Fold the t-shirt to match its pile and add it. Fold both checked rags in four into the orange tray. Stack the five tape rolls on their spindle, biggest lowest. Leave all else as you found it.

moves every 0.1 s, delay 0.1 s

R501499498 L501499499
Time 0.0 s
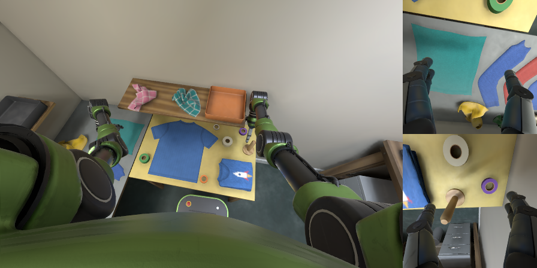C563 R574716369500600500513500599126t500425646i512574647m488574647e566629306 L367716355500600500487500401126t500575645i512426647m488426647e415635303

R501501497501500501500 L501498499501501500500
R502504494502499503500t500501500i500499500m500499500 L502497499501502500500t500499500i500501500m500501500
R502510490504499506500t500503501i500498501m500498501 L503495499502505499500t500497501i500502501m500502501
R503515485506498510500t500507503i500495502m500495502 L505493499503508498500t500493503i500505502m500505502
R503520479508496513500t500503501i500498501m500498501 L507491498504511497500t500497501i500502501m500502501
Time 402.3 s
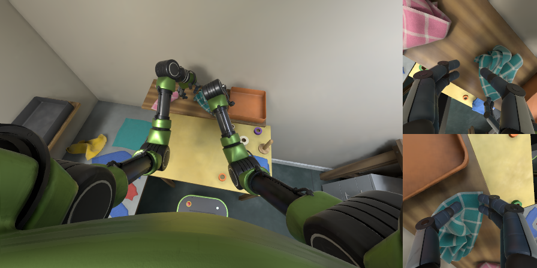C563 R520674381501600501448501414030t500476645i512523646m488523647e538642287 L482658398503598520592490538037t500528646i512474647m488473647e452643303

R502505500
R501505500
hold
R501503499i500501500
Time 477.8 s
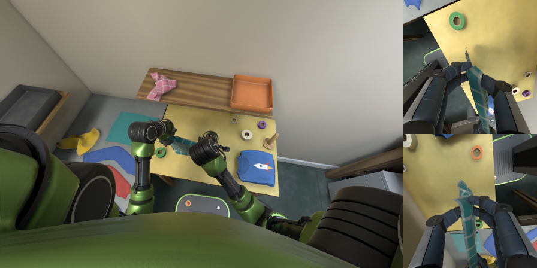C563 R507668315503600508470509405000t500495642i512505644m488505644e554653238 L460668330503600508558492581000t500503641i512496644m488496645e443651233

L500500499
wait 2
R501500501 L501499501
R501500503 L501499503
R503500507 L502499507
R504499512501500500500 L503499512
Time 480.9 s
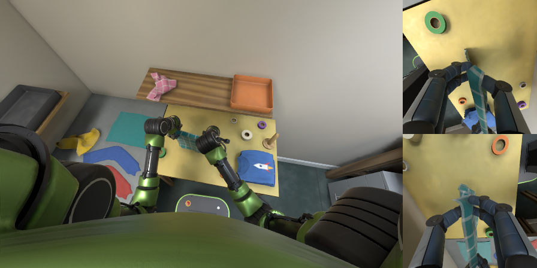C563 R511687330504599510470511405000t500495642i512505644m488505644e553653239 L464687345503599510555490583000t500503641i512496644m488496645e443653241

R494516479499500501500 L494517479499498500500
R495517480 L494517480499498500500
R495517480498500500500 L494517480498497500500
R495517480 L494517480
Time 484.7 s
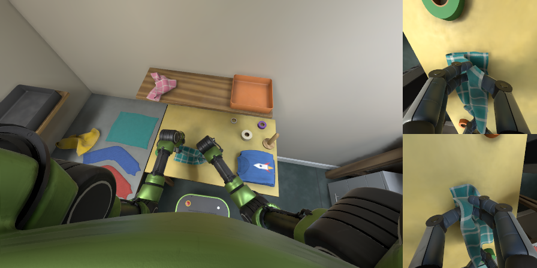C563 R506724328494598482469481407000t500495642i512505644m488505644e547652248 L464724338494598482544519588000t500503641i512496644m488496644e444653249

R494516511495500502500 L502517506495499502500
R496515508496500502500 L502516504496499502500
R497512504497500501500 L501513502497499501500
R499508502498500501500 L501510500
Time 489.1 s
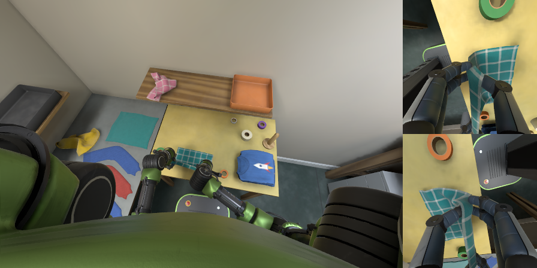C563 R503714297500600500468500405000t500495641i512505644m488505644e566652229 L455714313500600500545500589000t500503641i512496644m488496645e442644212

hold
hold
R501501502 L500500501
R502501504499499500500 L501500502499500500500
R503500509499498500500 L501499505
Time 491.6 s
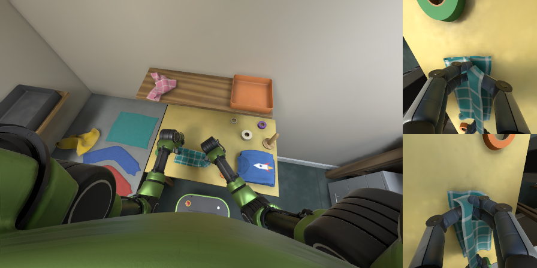C563 R511729325494597476475475406000t500495642i512505644m488505644e549653247 L462729338493597477544524586000t500503641i512496644m488496645e444653252

R503506507498500501500 L502505507
L501503503
R501501501
L501500500
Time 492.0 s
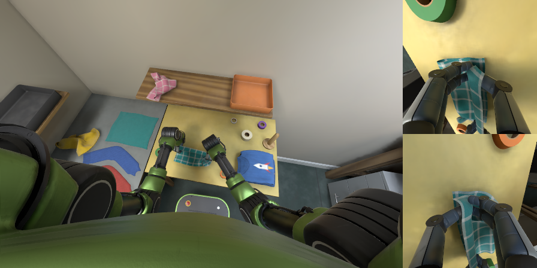C563 R513732327494596474477473406000t500495642i512505644m488505644e550654250 L464732340493597475543526586000t500503641i512496644m488496645e447655255

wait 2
R500497499501500499500 L500497498500500499500
R499494497501500498500 L499494497501500499500
R498489495502500496500 L499489494502501498500
R498484492503499495500 L499484492503501497500
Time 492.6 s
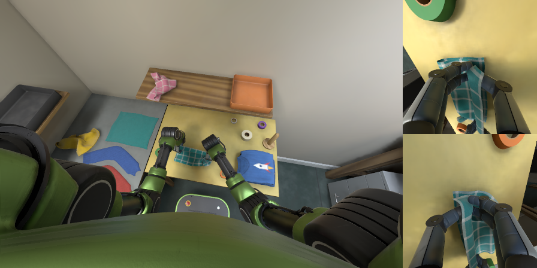C563 R512731327495597475476474406000t500495642i512505644m488505644e550654250 L464731339494597475543525587000t500503641i512496644m488496645e447655254

R498478491504499493500 L498478490504502496500
R497474489505498492500 L498474489505502495500
R497472490505499491500 L498472490505502495500
R496471490505499491500 L498471490505502495500
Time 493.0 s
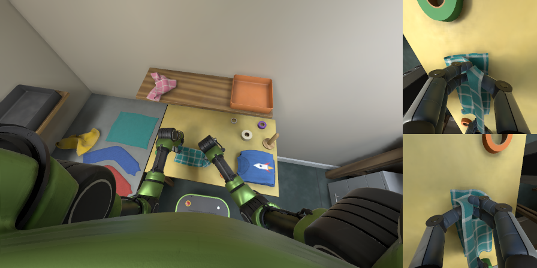C563 R512724325503598479476481405000t500495642i512505644m488505644e551654246 L464724337498598480546519587000t500503641i512496644m488496645e446654247

R497470492504499491500 L499470492505502496500
R497470493504499491500 L499470493505502497500
R498469494504499491500 L499470494505502498500
R498470495504499491500 L499469495505502498500
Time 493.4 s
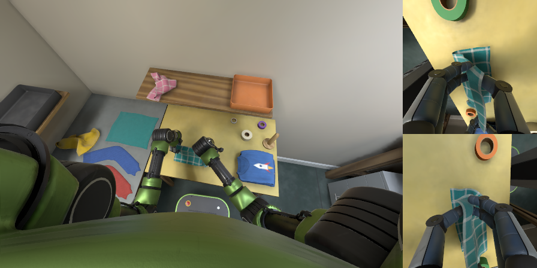C563 R510713322512598485474488404000t500495642i512505644m488505644e549653244 L462713335501599486550512586000t500503641i512496644m488496645e443653241

R498469495504499491500 L499469495505502498500
R498470496504500491500 L499469495506503498500
R498472495504500491500 L499472495506503499500
R498476494504500490500 L499476493506503498500
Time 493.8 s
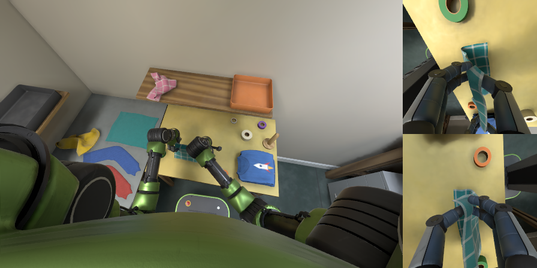C563 R509704321522597489474495404000t500495641i512505644m488505644e548653244 L462704334503600492552505585000t500503641i512496644m488496645e443652237

R496482489504500489500 L498482489507502498500
R495489484504500489500 L496489484507501498500
R494498478503500491500 L495497478
R494505476502500494500 L494504475503499499500
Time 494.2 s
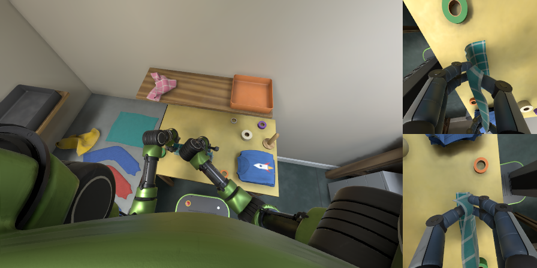C563 R508698318533594494474503404000t500495641i512505644m488505644e547653244 L461698330505600499554498584000t500503641i512496644m488496645e443650229

R495512476 L495511476502498500500
R495518478500500498500 L495517478501498500500
R496521479499500499500 L496521480500498500500
R496523481 L495523480499498500500
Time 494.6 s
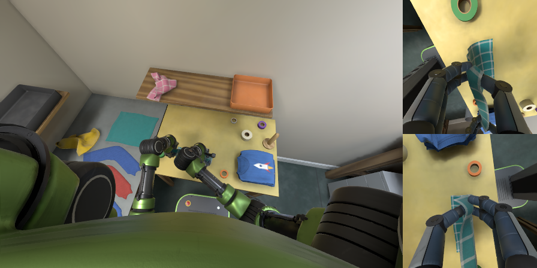C563 R506703310538592495474505403000t500495641i512505644m488505644e548653242 L459703323506600501552496585000t500503641i512496644m488496645e444648221

R495523481498500501500 L495524480498497500500
R495522481498500501500 L495523480498496501500
R496521481497500501500 L496521481498496501500
R497518484 L497518484498496501500
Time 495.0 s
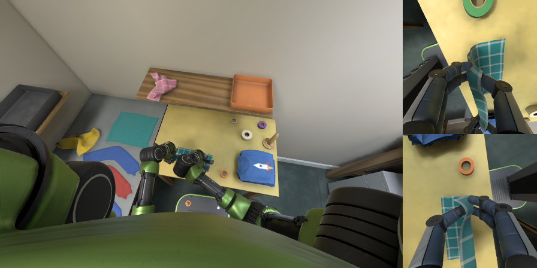C563 R504710304537593493474503403000t500495641i512505644m488505644e549653241 L457710317505600499549498587000t500503641i512496644m488496645e444646216

R498514487498500501500 L498513487
R498510491 L498510491498498500500
hold
hold
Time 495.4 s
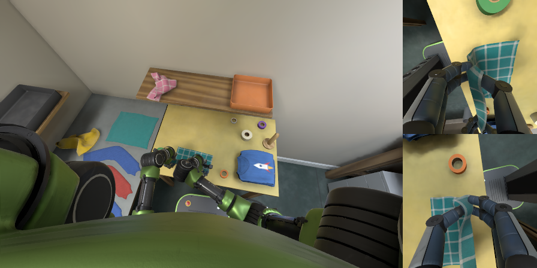C563 R504714301537593491474501403000t500495641i512505644m488505644e549653241 L456714314505600498547500588000t500503641i512496644m488496645e444645214

hold
hold
hold
hold
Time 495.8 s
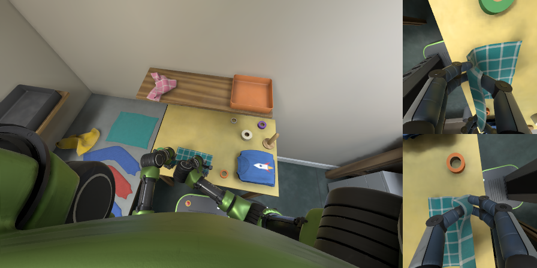C563 R503715301536593491474501403000t500495641i512505644m488505644e549653241 L456714313505600497547500588000t500503641i512496644m488496645e444645214

hold
hold
L501500499
hold
hold
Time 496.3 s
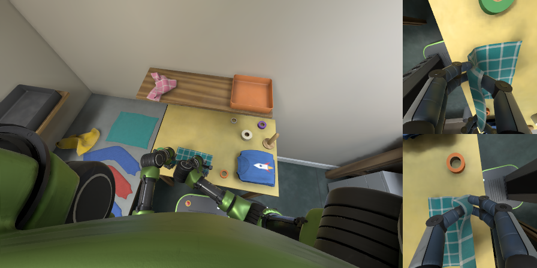C563 R503715301536593491474501403000t500495641i512505644m488505644e549653241 L456714313505600497547500588000t500503641i512496644m488496645e444645214

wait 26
R501501500499500500500 L500500501
R501501502498501500500 L501500504499500501500
R501503506497501501500 L501502508498500501500
R501504509497502501500 L502504512497500502500
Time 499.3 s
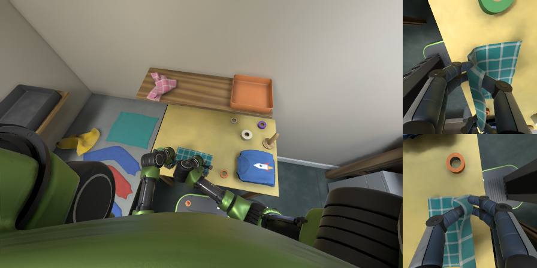C563 R504715301536593490474499403000t500495641i512505644m488505644e549653241 L456715314505600497547501588000t500503641i512496644m488496645e444646216

R501507512496502501500 L502507515497500502500
R502508514495502501500 L503508517496500502500
R503510516494501502500 L504510518495500502500
R504512516494500502500 L504511518494500502500
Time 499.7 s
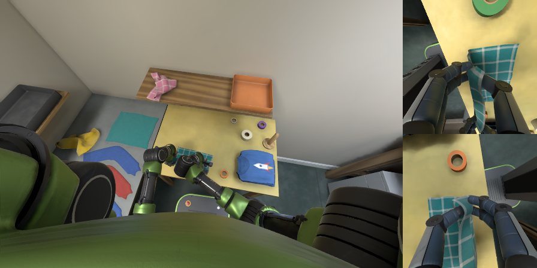C563 R504717305535592484472494404000t500495641i512505644m488505644e546653244 L457717319503600493547505588000t500503641i512496644m488496645e443648223

R505513516494500503500 L504513516493500502500
R505514516494500502500 L505514516493499502500
R506514516493500502500 L505514515493499502500
R505514516493500502500 L506514516493499502500
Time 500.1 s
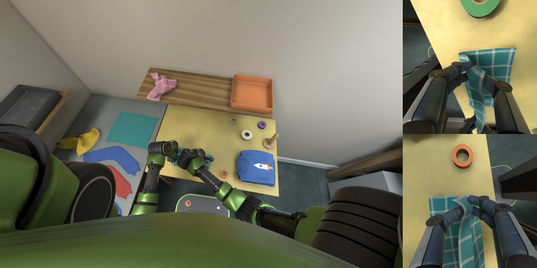C563 R505721310533592477472487405000t500495641i512505644m488505644e543652248 L458721324500599485546513588000t500503641i512496644m488496645e443651233

R505514516493500503500 L505514516493499502500
R505514515493500503500 L506514516493499502500
R505514515493500503500 L505513516493498502500
R505514515492500502500 L505513516492498503500
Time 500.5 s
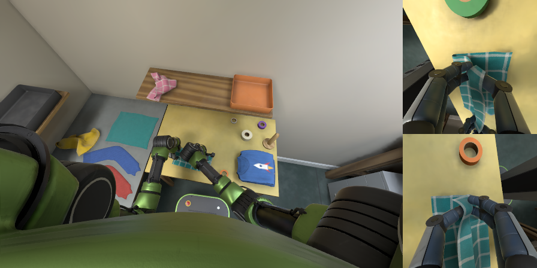C563 R507726315530590470472478406000t500495641i512505644m488505644e540651253 L460726329498597477545521587000t500503641i512496644m488496645e444653243

R505512515493500502500 L505512514493499503500
R505510513494500502500 L504510513494500502500
R504507510495500502500 L503507510495500501500
R503505506 L503504506496500501500
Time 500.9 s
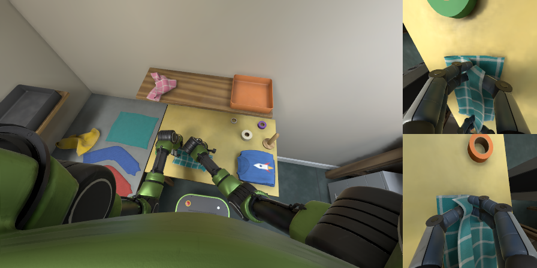C563 R508730320528588462473470409000t500495641i512505644m488505644e537649259 L461730334496595470543529585000t500503641i512496644m488496645e445653253

R501502503498500501500 L502502503
R501501501
hold
hold
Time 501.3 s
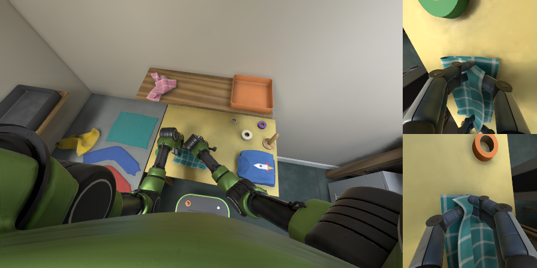C563 R510733321528588460474467409000t500495641i512505644m488505644e539650262 L463732335496594467542532585000t500503641i512496644m488496645e447655254

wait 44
R500499500501500500500 L501499500
R500499501502500500500t500514493 L501499501501500500500
R501499502503500501500t500509496i500493497m500493497 L502498502503500499500t500491496i500507496m500508496
R502498503505501501500t500498501i500503500m500503500 L502498503504500499500t500503501i500498500m500498500
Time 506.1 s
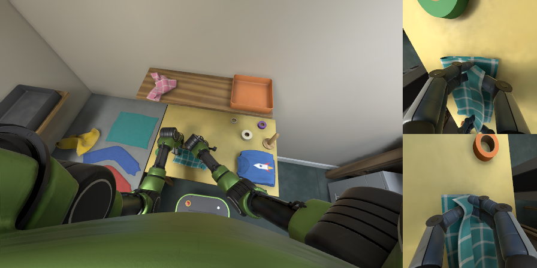C563 R510733322528588461474468409000t500495642i512505644m488505644e539650261 L463732335496594467542531585000t500503641i512496644m488496645e447655255

R502497504507501502500t500489503i500510502m500510502 L503497504505500498500t500513504i500489502m500489502
R503496505508501502500t500488504m500510502 L503497505506500498500t500512504i500490502m500491502
R503496507509501502500t500484503i500514502m500514502 L504496506507500498500t500519504i500484502m500485502
R504496507508501502500t500493502i500507502m500507501 L504496506507500498500t500507502i500494501m500494501
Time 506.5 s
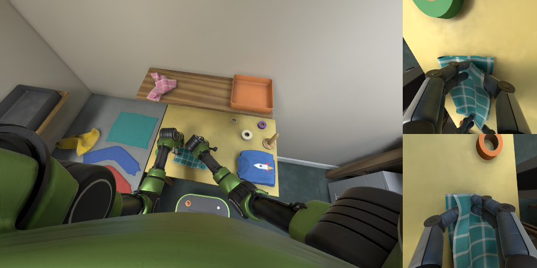C563 R510732324526591468474474407010t500486645i512513646m488513646e541651259 L464732337498596473542526587008t500513645i512488646m488488646e447655253

R504497507509501504500t500492500i500509500m500509500 L504496506507502498500t500510500i500490500m500490500
R504497507509501505500t500497500i500504500m500504500 L504497505507504498500t500502500i500498500m500497500
R505497506508501507500t500492500i500508500m500508500 L504497506507506498500t500508500i500491500m500491500
R505496507508501507500t500497500i500504500m500503500 L504496506507507499500t500502500i500497500m500497500
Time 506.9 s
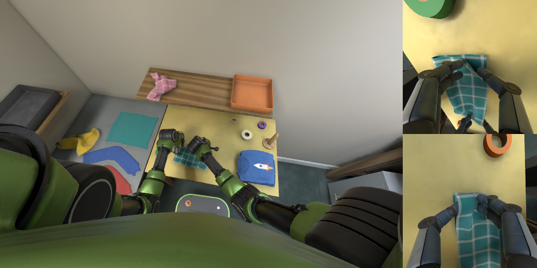C563 R512731326521595476474482405027t500477646i512522646m488522647e544652255 L465731339499598480545518587026t500523646i512479647m488479647e447655251

R505495505508501507500t500491500i500509500m500509500 L504495506506507499500t500509500i500490500m500490500
R505495505509501507500t500497500i500503500m500503500 L504494505506507499500t500502500i500498500m500498500
R506493502509501507500t500493500i500507500m500508500 L502493503507507499500t500508500i500492500m500492500
R506490501510501507500m500505500 L501490502508507498500
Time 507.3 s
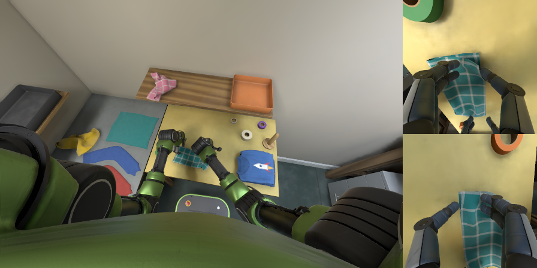C563 R511728328513598484473488404041t500470646i512528647m488528647e546652249 L465728342499599487553512584040t500529646i512472647m488472647e444653250

R507484499510501506500t500496500 L499484501508507498500
R508478498510501505500 L497478502508507498500
R509473498509500505500 L496474501508506499500
R509472498508500504500 L495473501507505499500
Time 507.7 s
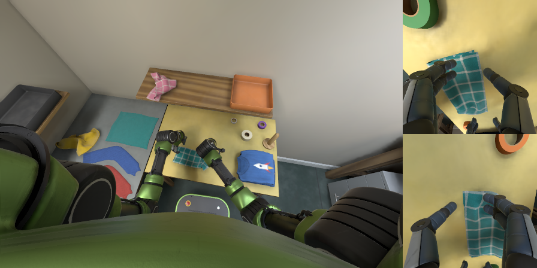C563 R513723329506600495472497404049t500466646i512532647m488533647e551653242 L465723343500600496560503580049t500534646i512467647m488467647e444653246

R508473498507500504500 L495474501506504499500
R506477498506500503500 L495477500505504499500
R505482498505500502500 L496482500504503500500
R504487498 L497486500503502500500
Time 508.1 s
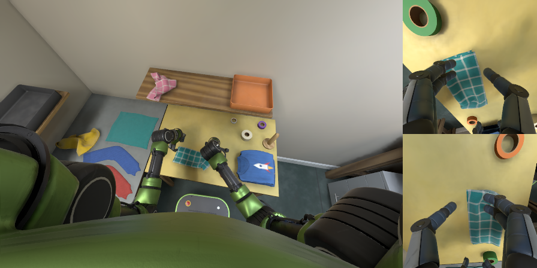C563 R516715329502600503472503404049t500466646i512532647m488533647e554653236 L463715344501600503564497577050t500534646i512467647m488467647e444653242

R502492499
hold
L500498499
R500499499
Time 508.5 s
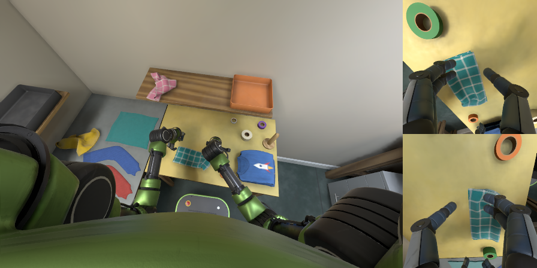C563 R516713329502600505472505404049t500466646i512532647m488533647e555653235 L462713344501600505565496576050t500534646i512467647m488467647e444653242

hold
hold
R499499497500500501500 L502500497500502500500
R498500495m500499500 L503501496500504500500
R496500492499500502500 L506502493500508500500
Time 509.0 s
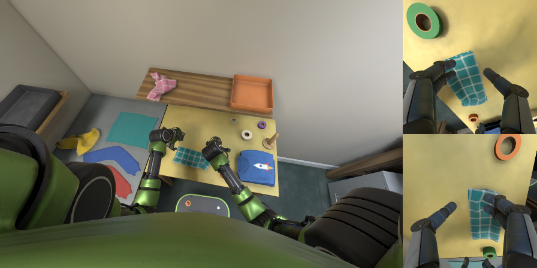C563 R516713328501600505472505404049t500466646i512532647m488533647e555653235 L463712344501600505566496575050t500534646i512467647m488467647e444653242

R494501489499500503500t500501500i500499500 L509503491500511500500t500499500i500501500m500501500
R493502486498501504500 L512504488500515500500
R491502484498501505500m500499500 L514504486499518500500
R491503484498501506500t500504499i500497499m500496499 L515505485499520500500
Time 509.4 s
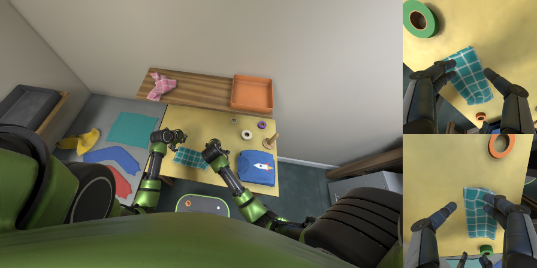C563 R514713324497600503471502404048t500467646i512532647m488532647e556653233 L466714340502600504576496565048t500533646i512468647m488468647e443653241

R491503483498500506500t500501500i500499500m500499500 L516505485499521500500i500501500
R491503484497500505500t500504499i500497499m500497499 L515505486499521500500
R491503484497500505500t500501500i500499500m500499500 L514505487499521500500t500499500i500501500m500501500
R491503485497501505500t500503500i500498500m500498500 L514505488499521500500
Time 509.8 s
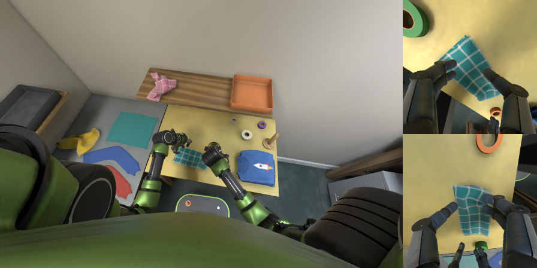C563 R511714320491600500471498404042t500470645i512530646m488530646e558653231 L471716336502600503589497546048t500533646i512468647m488468647e443653241

R492503485498501506500t500500501i500499501 L513506488499521500500t500498499m500502499
R492504486498501506500t500503500i500498500m500498500 L513506488499521500500i500501500
R493504487498500506500t500500501i500501500m500501500 L512505489499520500500
R493504488497500505500t500500499i500499500m500499500 L511505490499520500500i500501500
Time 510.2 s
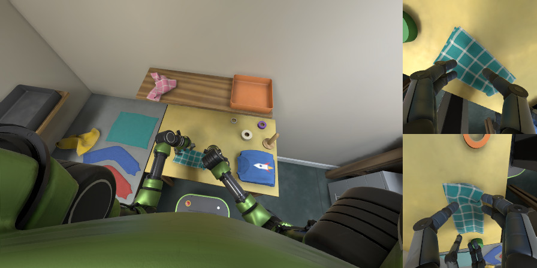C563 R508716315485599498471494405039t500472645i512528646m488528646e560653229 L475718332502600501597498524044t500531645i512469647m488470646e443653243

R493504489497500506500t500499500 L510506491499521500500
R492506487497501506500 L513509490500521500500
R491509484497501507500 L515512488500521500500i500501500
R490512482497502508500 L517515487500521501500
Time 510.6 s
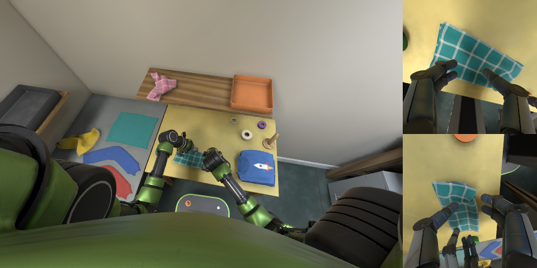C563 R505718311479598495471489405040t500471645i512528646m488528646e561652227 L479720329502600500600498501044t500531645i512469647m488470646e443653245

R490514482496502509500 L517517487500521501500
R491514486496502509500 L515516490500521500500
R493515489496502509500m500501500 L511516492500519500500
R496516493497502507500 L507515495500514500500
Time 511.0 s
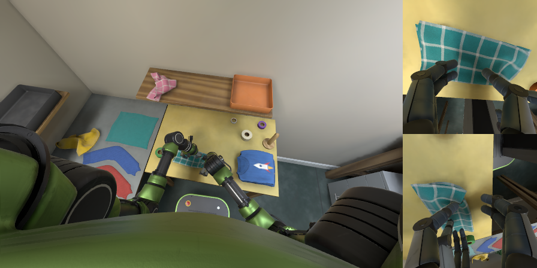C563 R501723307468594491470481407040t500471645i512528646m488528646e562652225 L484727326501600500597499475044t500531645i512470647m488470646e443653249

R498518496 L503515497500508500500
R500516498 L501511499
R500513499 L500508499
R500508499 L500504499
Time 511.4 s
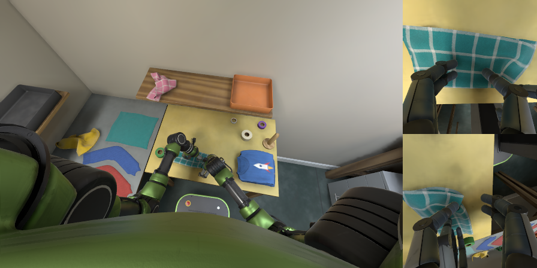C563 R501727306466593490470479407040t500471645i512528646m488528646e562652225 L484730326501600500596499471044t500531645i512470647m488470646e444653250

hold
hold
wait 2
R499502499 L500501499
R498504500 L500504499
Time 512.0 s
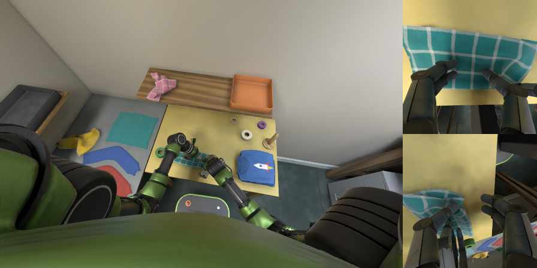C563 R501729306466593490470479407040t500471645i512528646m488528646e562652225 L484731326501600500596499471044t500531645i512470647m488470646e444653251

hold
R499501501 L500501499
R500499500
hold
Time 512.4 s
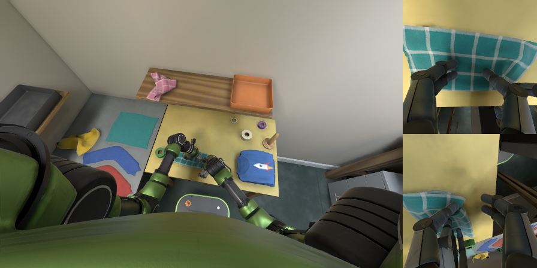C563 R501730306466593490470479407040t500471645i512528646m488528646e561652226 L484732326501600500596499471044t500531645i512470647m488470646e444653251

R500500499
R500501499 L500500499
R501501498
R503501497 L500501499
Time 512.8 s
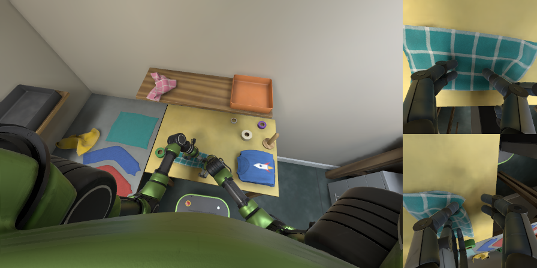C563 R501730306466593490470479407040t500471645i512528646m488528646e561652226 L484732326501600500596499471044t500531645i512470647m488470646e444653251

R506501495
R507501495
R507501494
R507501494
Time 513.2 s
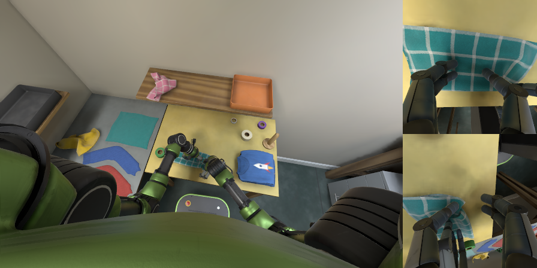C563 R503730305466593490470479407040t500471645i512528646m488528646e562652224 L485732325501600500596499471044t500531645i512470647m488470646e444653251

R507501494
R507502495 L500500499
R507502495
R507501495 L500501499
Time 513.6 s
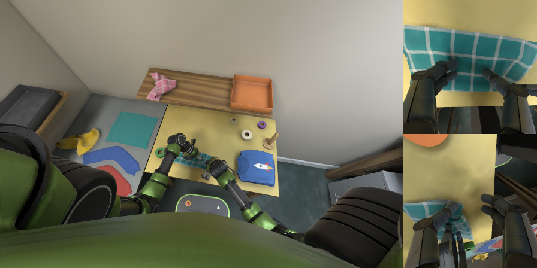C563 R505731303466593490470479407040t500471645i512528646m488528646e563652222 L484732326501600500596499471044t500531645i512470647m488470646e444653251

R506501495 L500500499
hold
hold
R500500499
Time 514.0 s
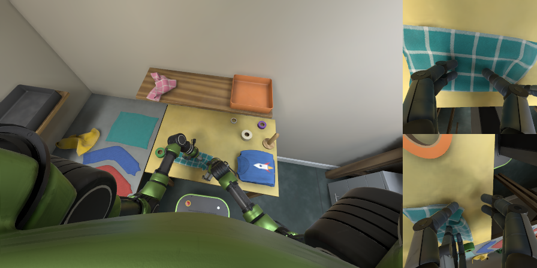C563 R506731302466593490470479407040t500471645i512528646m488528646e564651221 L484732326501600500596499471044t500531645i512470647m488470646e444653251

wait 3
R500498499 L500500499
R500497499
R500494500 L500500499500501500500
R500492500500499500500
